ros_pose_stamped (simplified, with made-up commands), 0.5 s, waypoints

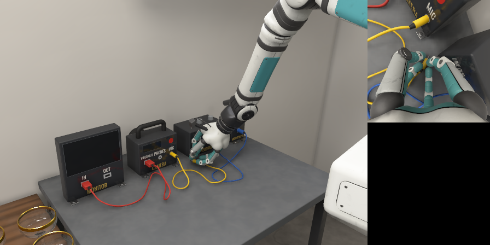R 725 -150 31, 56 19 -81, 8 -98 -18, 30, tips 0 -24 146, 4 -1 144, 13 18 147, -13 18 147, -21 -7 146. Base. Camera 34 603 573, 66 -65 -38, -70 -71 1
pose: {position: {x: 0.7252, y: -0.1499, z: 0.0312}, orientation: {x: -0.950, y: -0.009, z: -0.295, w: 0.099}}
gripper: {position: 0.0295}
thumb: {thumb_x: 0.0000, thumb_y: -0.0241, thumb_z: 0.1464}
index: {index_x: 0.0041, index_y: -0.0012, index_z: 0.1439}
middle: {middle_x: 0.0131, middle_y: 0.0179, middle_z: 0.1467}
ring: {ring_x: -0.0128, ring_y: 0.0179, ring_z: 0.1467}
little: {little_x: -0.0211, little_y: -0.0069, little_z: 0.1465}
base: {forward: 0.0000, left: 0.0000, turn_left: 0.000}

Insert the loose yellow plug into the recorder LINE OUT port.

pose: {position: {x: 0.7273, y: -0.1497, z: 0.0219}, orientation: {x: -0.950, y: -0.008, z: -0.296, w: 0.100}}
gripper: {position: 0.0298}
thumb: {thumb_x: 0.0000, thumb_y: -0.0242, thumb_z: 0.1464}
index: {index_x: 0.0046, index_y: -0.0011, index_z: 0.1444}
middle: {middle_x: 0.0131, middle_y: 0.0180, middle_z: 0.1467}
ring: {ring_x: -0.0143, ring_y: 0.0166, ring_z: 0.1468}
little: {little_x: -0.0202, little_y: -0.0052, little_z: 0.1465}
base: {forward: -0.0002, left: -0.0009, turn_left: 0.000}
